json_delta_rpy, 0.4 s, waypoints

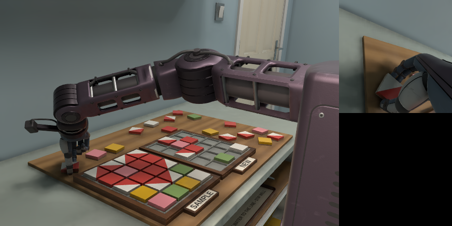R 666 -65 23, 0 0 -100, 82 -57 0, 38, tips 13 13 105, 20 64 105, 5 64 106, -9 34 55, -18 33 50. Base. Camera 37 318 360, 62 -73 -27, -76 -65 4

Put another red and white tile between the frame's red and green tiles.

{"arm": {"position": {"x": 0.3, "y": -0.1, "z": 4.5}, "grip": 0.27, "thumb": {"thumb_x": 0.4, "thumb_y": 9.2, "thumb_z": -1.3}, "index": {"index_x": -1.0, "index_y": -4.4, "index_z": -0.8}, "middle": {"middle_x": 0.0, "middle_y": -4.3, "middle_z": -1.2}, "ring": {"ring_x": 0.0, "ring_y": 0.0, "ring_z": -1.5}, "little": {"little_x": 0.7, "little_y": 0.1, "little_z": -0.8}}, "base": {"forward": 0.0, "left": -0.2, "turn_left": 0.0}}
